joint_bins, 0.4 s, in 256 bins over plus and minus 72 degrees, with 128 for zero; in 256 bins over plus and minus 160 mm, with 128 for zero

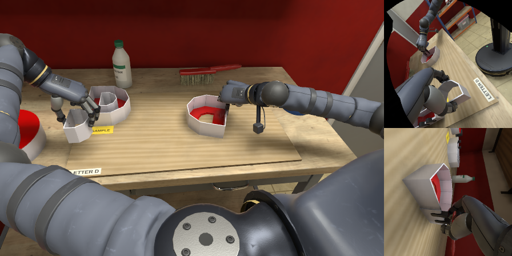R joints 62 37 -73 108 22 -57 2, 625 -94 75, 66 -29 -70, 47 88 8, 11, tips 15 29 124, 15 65 125, 7 44 72, -10 41 63, -21 39 57. L joints 80 51 -64 54 112 -104 -91, 563 394 132, 0 0 -100, 15 99 0, 49, tips 15 -15 124, 24 -78 125, 6 -79 125, -10 -43 56, -22 -41 51. Torso joints 710. Base. Camera -5 281 587, 69 -27 -67, -31 -95 6

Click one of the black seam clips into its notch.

130 128 129 129 131 126 127 18 128 131 128 129 125 128 128 128 130 128 127 130 128 128 129 128 128 128 128 128 128 128 91 128 128 128 128 128 128 128 128 128 128 128 128 128 128 128 128 128 128 128
